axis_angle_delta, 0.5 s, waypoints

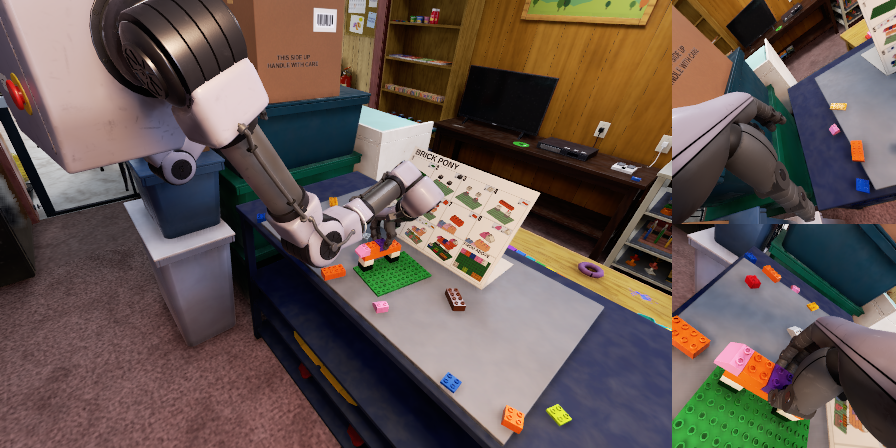R 532 -224 97, -2 1 -100, 36 93 0, 25, tips 15 25 124, 22 65 125, 5 65 125, -12 43 56, -28 40 51. L 470 275 353, 0 0 -100, -100 0 0, 96, tips 15 12 123, 26 -105 124, 5 -106 125, -16 -106 122, -40 -102 103. Base. Camera -163 -605 642, 66 52 -53, 65 -76 5

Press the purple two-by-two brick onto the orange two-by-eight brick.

right position: 0.0 0.0 -0.3; rotation: -0.41 -0.56 -0.72 0.7; gripper: 1.3; thumb: 0.0 0.0 0.0; index: 0.0 0.0 0.0; middle: 0.0 0.0 0.0; ring: 0.0 0.0 0.0; little: 0.0 0.0 0.0
left position: 0.0 0.0 -0.1
base: 0.0 0.0 0.0
